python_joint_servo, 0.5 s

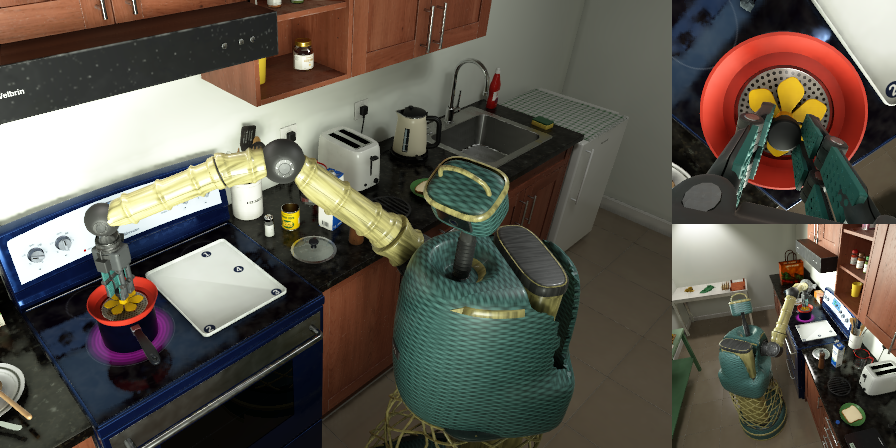R joints 135 6 5 64 -8 -71 119, 929 -257 177, 0 0 -100, -89 45 0, 30. Torso joints 562. Base. Camera 581 1020 1224, -16 -81 -57, -98 18 2
arm.servo_j([2.350, 0.099, 0.090, 1.122, -0.143, -1.235, 2.084])
arm.gripper.move(0.030)
torso.move(0.562)
base.move(0.000, 0.000, 0.000)

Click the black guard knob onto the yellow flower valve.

arm.servo_j([2.337, 0.098, 0.087, 1.127, -0.142, -1.218, 2.083])
arm.gripper.move(0.000)
